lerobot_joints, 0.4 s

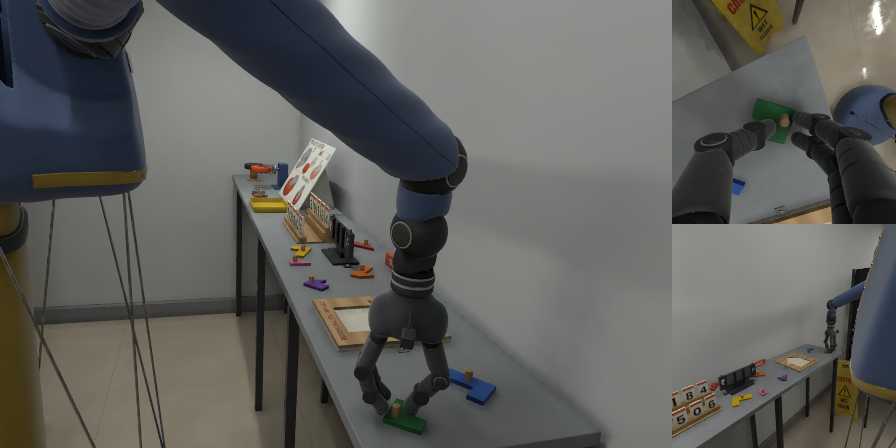R joints 58 97 -87 110 -60 -4 -37, 419 -720 885, 1 5 -100, -75 66 3, 20, tips 0 -22 177, 15 21 178, -15 21 178. Torso joints 835. Base. Camera -12 -1251 1321, 49 84 -25, 87 -49 5
{"j1.pos": 57.9, "j2.pos": 96.7, "j3.pos": -87.3, "j4.pos": 109.8, "j5.pos": -59.8, "j6.pos": -3.6, "j7.pos": -37.4, "grip.pos": 13, "thumb_x.pos": 0.0, "thumb_y.pos": -22.0, "thumb_z.pos": 176.8, "index_x.pos": 15.2, "index_y.pos": 20.8, "index_z.pos": 178.1, "middle_x.pos": -15.2, "middle_y.pos": 20.8, "middle_z.pos": 178.1, "t1.pos": 834.7, "forward.pos": 0.0, "left.pos": 0.0, "turn_left.pos": 0.0}

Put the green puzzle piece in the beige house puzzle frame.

{"j1.pos": 57.8, "j2.pos": 96.8, "j3.pos": -87.4, "j4.pos": 109.9, "j5.pos": -59.6, "j6.pos": -3.7, "j7.pos": -37.4, "grip.pos": 11, "thumb_x.pos": 0.0, "thumb_y.pos": -18.0, "thumb_z.pos": 176.8, "index_x.pos": 15.2, "index_y.pos": 17.8, "index_z.pos": 179.2, "middle_x.pos": -15.2, "middle_y.pos": 20.7, "middle_z.pos": 178.2, "t1.pos": 834.7, "forward.pos": 0.1, "left.pos": 0.0, "turn_left.pos": 0.0}
